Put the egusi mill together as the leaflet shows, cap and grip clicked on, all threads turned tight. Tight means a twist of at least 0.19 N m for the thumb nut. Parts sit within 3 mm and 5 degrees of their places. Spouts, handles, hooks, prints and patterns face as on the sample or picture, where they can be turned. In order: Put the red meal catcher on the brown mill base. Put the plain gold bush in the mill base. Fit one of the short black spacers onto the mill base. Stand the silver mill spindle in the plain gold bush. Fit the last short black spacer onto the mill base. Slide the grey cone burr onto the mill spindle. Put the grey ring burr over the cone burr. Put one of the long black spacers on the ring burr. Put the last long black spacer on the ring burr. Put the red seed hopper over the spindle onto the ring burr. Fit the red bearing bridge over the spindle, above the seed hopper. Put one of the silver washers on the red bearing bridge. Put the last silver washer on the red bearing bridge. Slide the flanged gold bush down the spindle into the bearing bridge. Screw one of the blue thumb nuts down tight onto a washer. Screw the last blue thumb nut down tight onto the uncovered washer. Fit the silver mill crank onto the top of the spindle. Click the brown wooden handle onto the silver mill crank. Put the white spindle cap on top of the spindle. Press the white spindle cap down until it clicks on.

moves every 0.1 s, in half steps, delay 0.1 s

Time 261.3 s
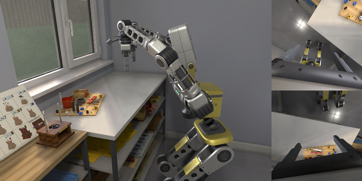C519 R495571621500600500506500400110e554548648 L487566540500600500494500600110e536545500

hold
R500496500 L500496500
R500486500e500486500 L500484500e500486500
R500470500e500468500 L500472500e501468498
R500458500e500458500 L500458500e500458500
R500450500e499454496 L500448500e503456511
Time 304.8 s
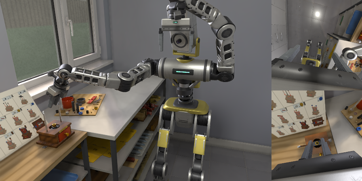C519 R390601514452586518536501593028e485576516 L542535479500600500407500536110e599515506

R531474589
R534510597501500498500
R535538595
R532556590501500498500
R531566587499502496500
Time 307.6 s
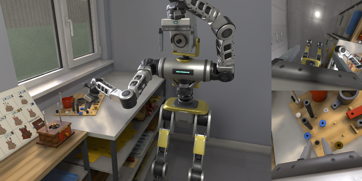C519 R415646583457589517536500593033e488605521 L542535479500600500407500536110e599515506

R500510500
hold
R500500500
R500500500500500500467
hold
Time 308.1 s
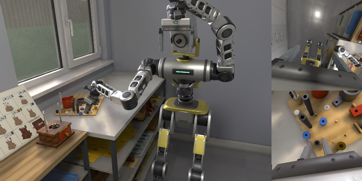C519 R415649582457589517536500593033e489606522 L542535479500600500407500536110e599515506

R500500500
hold
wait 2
R500486500
R500470500
R500444500
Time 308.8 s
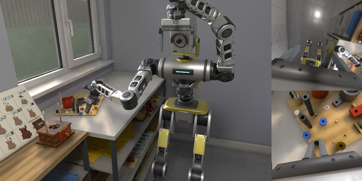C519 R415647582457589517536500593015e488605521 L542535479500600500407500536110e599515506

R499422497
R497406489
R494398479500498500500
R489398469500494500500
R485404455500492500500
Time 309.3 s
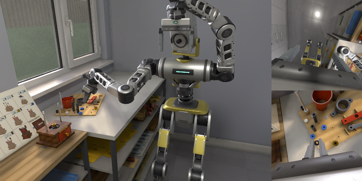C519 R414626580456588516535500594015e485595519 L542535479500600500407500536110e599515506

R479416439500490500500
R476428423500486500500
R473444412500484500500
R472460403500482500500
R469474398499482502500
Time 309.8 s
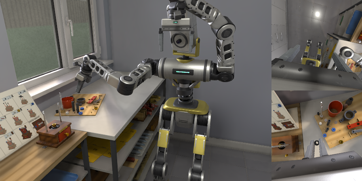C519 R408603560455589511523500597015e488581515 L542535479500600500407500536110e599515506

R468486396499482502500
R468494396500482500500
R469500394498482499500
R469502394497482501500
R469502394499480502500
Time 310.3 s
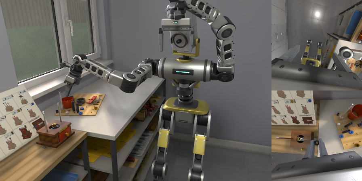C519 R400601534454589504508500600015e490579514 L542535479500600500407500536110e599515506

R466500395499480502500
R467500397498482499500
R470502402498484499500
R475502414499484502500
R482500438499488502500
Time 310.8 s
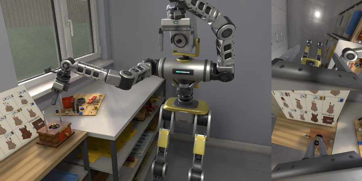C519 R392601505454589496491500600015e485575516 L542535479500600500407500536110e599515506

R487498462
R492500485498498499500
hold
hold
R500500500
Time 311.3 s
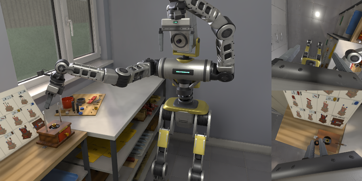C519 R389601496454589493485500599015e480573519 L542535479500600500407500536110e599515506

hold
hold
hold
R490502499
R480506498499498502500
R474514496
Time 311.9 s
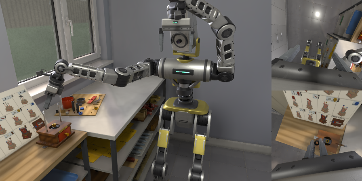C519 R387602495454588493485500599015e479573519 L542535479500600500407500536110e599515506

R477522495
R486522498
R496518501
R500512500
R501504498
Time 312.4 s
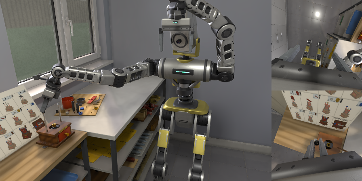C519 R383607495453588492484500599015e475574522 L542535479500600500407500536110e599515506

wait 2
R500502500
R498504499
R498506499
R500506500
R500508500
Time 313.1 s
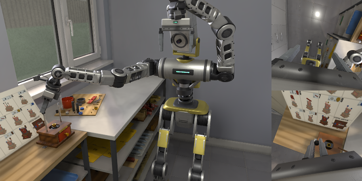C519 R383607495453588492484500599015e475575522 L542535479500600500407500536110e599515506

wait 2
R500504500
R501502498
hold
R502502501
hold
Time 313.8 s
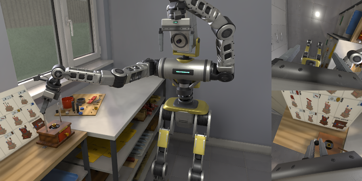C519 R383607495453588492484500599015e475575522 L542535479500600500407500536110e599515506

R500502500
hold
R498502499
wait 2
R498504499
R500506500
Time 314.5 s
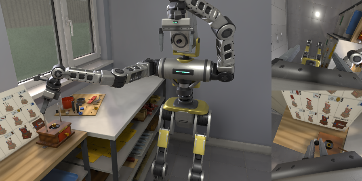C519 R383607495453588492484500599015e475575522 L542535479500600500407500536110e599515506

R500508500
hold
hold
R498504499
hold
R498502499
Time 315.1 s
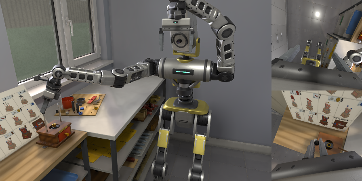C519 R383607495453588492484500599015e475575522 L542535479500600500407500536110e599515506

R499500497
hold
R501498496500500500500
hold
R503498499
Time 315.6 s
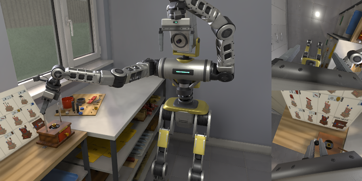C519 R383608495454588493485500599015e475575523 L542535479500600500407500536110e599515506

hold
R502500501
hold
R500500500
hold
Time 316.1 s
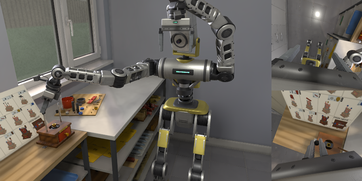C519 R383607495453588493484500599015e475575522 L542535479500600500407500536110e599515506

R497500501
hold
R498500499
R500502500
R500504500
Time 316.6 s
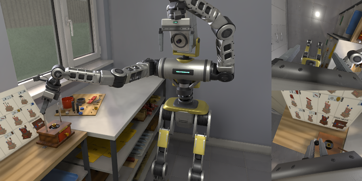C519 R383608495454588493484500599015e475575523 L542535479500600500407500536110e599515506

hold
hold
hold
R500510500
R500524500
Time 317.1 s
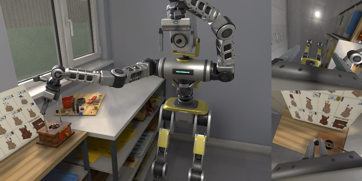C519 R383608495454588493484500599015e475575522 L542535479500600500407500536110e599515506

R501544498
R501560498
R500572500
R500574500
R500564500
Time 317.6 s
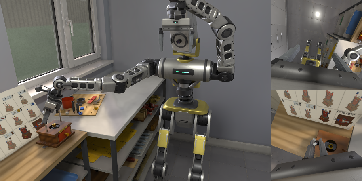C519 R383623495454588493484500599015e476582522 L542535479500600500407500536110e599515506

R500550500
R500534500
R500520500
hold
hold
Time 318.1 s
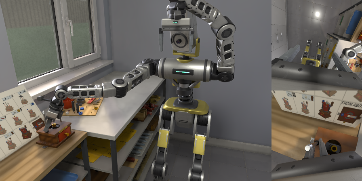C519 R383633495453588493484500599015e477588523 L542535479500600500407500536110e599515506

hold
R500504500500500500510
hold
R500500500
hold
hold
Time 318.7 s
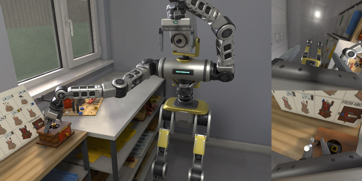C519 R383634495453588493484500599025e477589523 L542535479500600500407500536110e599515506

hold
R500488500
R500472500
R500448500
R500428500
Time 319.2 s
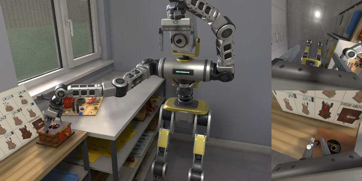C519 R383629495453588493484500599025e477586522 L542535479500600500407500536110e599515506

R500416500
R499414502
R499412502
R499416510500502500503
R495442542500506500500e497480503
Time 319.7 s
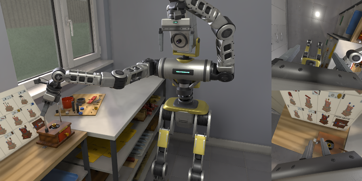C519 R383606495453588493485500599025e475573522 L542535479500600500407500536110e599515506

R490474579500508500500
R486498598500512500500
R486512605500512500500
R485518607502512501500
R485518607503514499500
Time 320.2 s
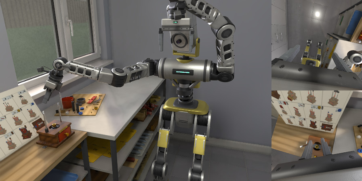C519 R381601515453588496493500600028e475575522 L542535479500600500407500536110e599515506

R485516607501514498500
R487516607500514500500
R487518607500514500500
R485516607500512500500
R485516607500512500500
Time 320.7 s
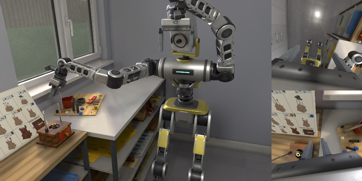C519 R376607548453588503507500600028e468578528 L542535479500600500407500536110e599515506

R487516607500514500500
R487516607500514500500e464514541
R488516605502512501500
R488516597502512501500
R490514585500510500500
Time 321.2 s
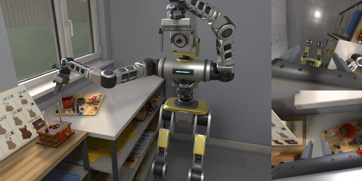C519 R373611574454588508517500598028e460580537 L542535479500600500407500536110e600515506

R491510562500508500500
R494504538500506500500
R497502516
hold
hold
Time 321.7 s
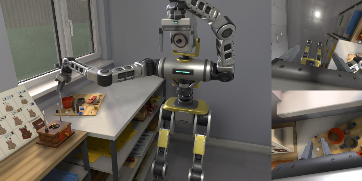C519 R371613589454588511524500597028e455580544 L542535479500600500407500536110e600515506

hold
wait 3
R499512502500502500500
R499528502500504500500
R500550500500504500500
R500566500
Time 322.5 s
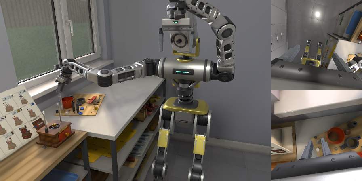C519 R371616589455588512525500597028e455582544 L542535479500600500407500536110e599515506

R499574502
R499576502
R500572500
R501564498
R501546498
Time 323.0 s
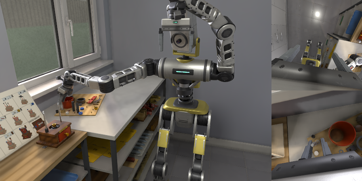C519 R371635589455588512526500596028e457590544 L542535479500600500407500536110e600515506

R500528500
R500512500
hold
R500500500
R502500501500500500472
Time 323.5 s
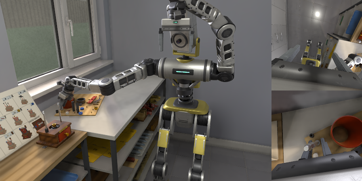C519 R371642589455588512526500596028e458594545 L542535479500600500407500536110e600515506

hold
R500500500
hold
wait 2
R500488500
R500472500
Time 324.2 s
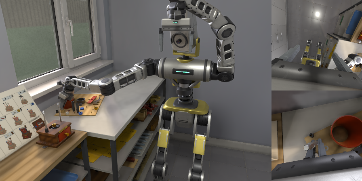C519 R371642589455588512526500596011e458593545 L542535479500600500407500536110e600515506

R502446494
R505426485500502500500
R514424456
R522432431500502500500
R526438418e537484449
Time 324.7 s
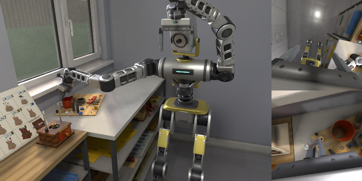C519 R374624580455588513527500596011e461586537 L542535479500600500407500536110e599515506

R526442416500502500500
R526444416
R527442414500504500500
R527442414
R527444414
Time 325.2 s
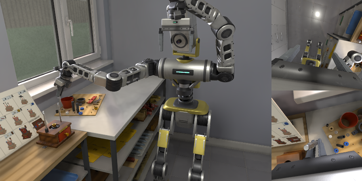C519 R381608557455588514530500595011e471580526 L542535479500600500407500536110e599515506

R526444416501502498500
R526444416
R527450414500502500500
R528456410
R529470408500502500500
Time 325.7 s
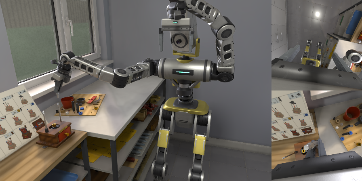C519 R388595536455588515531500595011e478575520 L542535479500600500407500536110e599515506

R528486410500504500500
R526516416
R523544428
R517570447498500499500
R511580466498502499500
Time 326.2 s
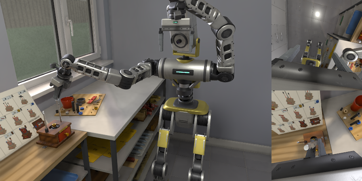C519 R395599513456588516533500594011e485575516 L542535479500600500407500536110e599515506

R506582481
R503576490
R501558496
R501536498
R500516500
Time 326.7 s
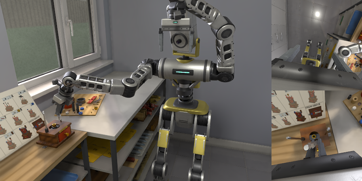C519 R396618510456588516534500594011e489586515 L542535479500600500407500536110e599515506

R500504500
hold
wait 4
R492500500
R482502498
R470504497501502503500
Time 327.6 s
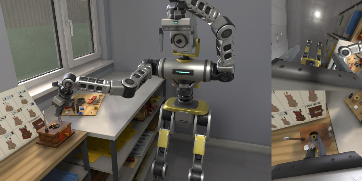C519 R395620509456588516534500594011e489587515 L542535479500600500407500536110e599515506

R464506495
R472508495
R484510497
R494508498
hold
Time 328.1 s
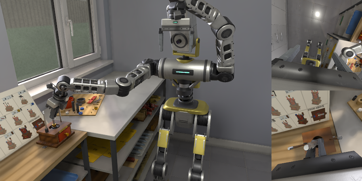C519 R388622508455588517535500594011e481586519 L542535479500600500407500536110e599515506

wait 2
R500500500
R500504500
R500508500
R500510500
hold
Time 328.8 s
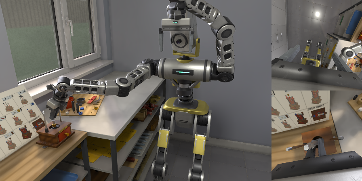C519 R388624508455588517535500594011e481587519 L542535479500600500407500536110e599515506

hold
hold
R500508500
R500518500
R500520500
